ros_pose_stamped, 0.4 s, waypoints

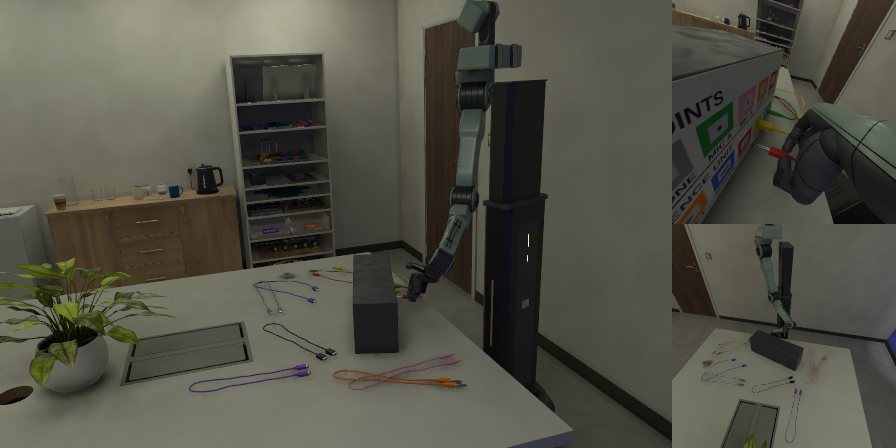R 54 399 785, 29 23 -93, 75 -65 7, 0, tips 22 44 128, 24 69 130, 8 54 76, -13 51 67. Base. Camera -1241 1668 1574, 78 -57 -26, -60 -80 -5
pose: {position: {x: 0.0537, y: 0.3995, z: 0.7855}, orientation: {x: -0.891, y: -0.414, z: -0.183, w: 0.045}}
gripper: {position: 0.0000}
thumb: {thumb_x: 0.0220, thumb_y: 0.0438, thumb_z: 0.1278}
index: {index_x: 0.0243, index_y: 0.0694, index_z: 0.1301}
middle: {middle_x: 0.0081, middle_y: 0.0537, middle_z: 0.0758}
ring: {ring_x: -0.0134, ring_y: 0.0513, ring_z: 0.0672}
base: {forward: 0.0000, left: 0.0000, turn_left: 0.000}

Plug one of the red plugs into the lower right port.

pose: {position: {x: 0.0584, y: 0.4056, z: 0.7859}, orientation: {x: -0.890, y: -0.414, z: -0.183, w: 0.045}}
gripper: {position: 0.0005}
thumb: {thumb_x: 0.0236, thumb_y: 0.0556, thumb_z: 0.1217}
index: {index_x: 0.0261, index_y: 0.0583, index_z: 0.1239}
middle: {middle_x: 0.0082, middle_y: 0.0534, middle_z: 0.0766}
ring: {ring_x: -0.0134, ring_y: 0.0512, ring_z: 0.0679}
